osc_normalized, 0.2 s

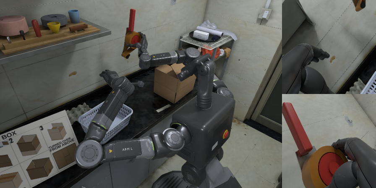R 692 -142 481, 100 0 0, 0 -89 45, 96, tips 15 -11 123, 21 105 123, 3 106 126, -13 103 122, -28 100 105. L 496 208 372, 57 0 -82, -77 34 -54, 96, tips 15 12 123, 21 -101 126, 4 -106 126, -13 -107 122, -27 -102 103. Base. Camera -218 671 934, 57 -56 -60, -69 -72 2

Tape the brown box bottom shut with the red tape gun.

[-0.002, 0.003, 0.001, 0.000, 0.000, 0.000, -0.79, 0.000, 0.000, 0.000, 0.000, 0.000, 0.000, 0.000, 0.000, 0.000, 0.000, 0.000, 0.000, 0.000, 0.000, 0.000, -0.002, 0.002, 0.000, 0.000, 0.000, 0.000, -1.00, 0.000, 0.000, 0.000, 0.000, 0.000, 0.000, 0.000, 0.000, 0.000, 0.000, 0.000, 0.000, 0.000, 0.000, 0.000, -0.076, -0.321, -0.002]
